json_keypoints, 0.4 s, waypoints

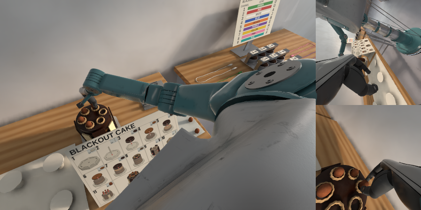R 590 -186 1042, 0 1 -100, 100 2 0, 8, tips 15 30 124, 16 61 125, 7 45 63. L 289 501 1122, 48 -10 -87, 17 98 -2, 24, tips 15 -20 124, 15 -74 126, 7 -43 74. Base. Head -48 52. Camera 66 -56 1609, 41 -46 -79, -74 -67 0
{"right": {"points": [590.3, -186.9, 1162.3, 576.4, -186.5, 1042.3, 604.3, -186.0, 1042.4], "thumb": [15.4, 29.8, 123.9], "index": [15.5, 60.8, 124.9], "middle": [6.8, 44.7, 63.1]}, "left": {"points": [231.6, 513.8, 1227.1, 292.7, 523.0, 1121.9, 285.2, 480.0, 1122.8], "thumb": [15.3, -19.8, 124.1], "index": [15.2, -74.0, 125.5], "middle": [6.6, -43.2, 73.9]}, "base": [0.0, 0.0, 0.000], "head": [-0.836, 0.908]}

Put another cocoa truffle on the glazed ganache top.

{"right": {"points": [590.5, -187.3, 1155.3, 580.5, -186.8, 1035.3, 600.5, -186.4, 1035.3], "thumb": [16.2, 38.8, 121.7], "index": [17.4, 52.5, 122.7], "middle": [6.8, 44.8, 63.2]}, "left": {"points": [231.7, 513.8, 1227.1, 292.8, 523.1, 1121.9, 285.2, 479.9, 1122.8], "thumb": [15.6, -19.6, 124.0], "middle": [6.6, -43.3, 73.6]}, "base": [0.0, -0.2, 0.000]}
